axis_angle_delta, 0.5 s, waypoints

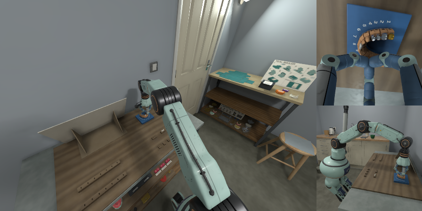R 605 -196 65, -1 0 -100, 92 -38 -1, 0, tips 0 -8 133, 7 4 133, -8 4 133. Base. Camera 41 154 650, 60 -51 -61, -64 -77 0

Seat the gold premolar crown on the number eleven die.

position: 0.0 0.0 0.0; gripper: 1.0; thumb: 0.0 -0.5 0.0; index: 0.5 0.3 0.0; middle: -0.5 0.3 0.0
base: 0.0 0.0 0.0
